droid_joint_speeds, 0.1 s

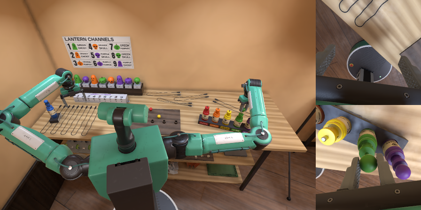R joints 80 103 -66 78 -91 105 153, 315 -814 198, -1 0 -100, 4 -100 0, 28. L joints 126 52 -106 98 -67 99 -118, 558 308 303, 0 0 -100, 29 -96 0, 110. Torso joints 554. Base. Camera -415 -48 1010, 74 -15 -65, -22 -97 -2

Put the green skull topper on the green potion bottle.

[0.00, 0.02, 0.00, 0.04, 0.01, 0.00, 0.02, 1.00, 0.00, 0.00, 0.00, 0.00, 0.00, 0.00, 0.00, 0.00, 0.000, 0.000, 0.000, 0.00]
